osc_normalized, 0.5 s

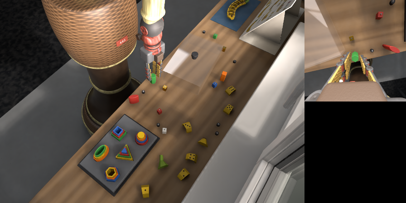R 359 32 818, 0 -1 -100, -2 -100 1, 32. Base. Camera 859 -409 1684, -39 34 -85, 68 74 -2

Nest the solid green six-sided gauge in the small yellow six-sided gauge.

[0.000, 0.000, 0.000, 0.000, 0.000, 0.000, 1.00, 0.000, 0.000, 0.000]
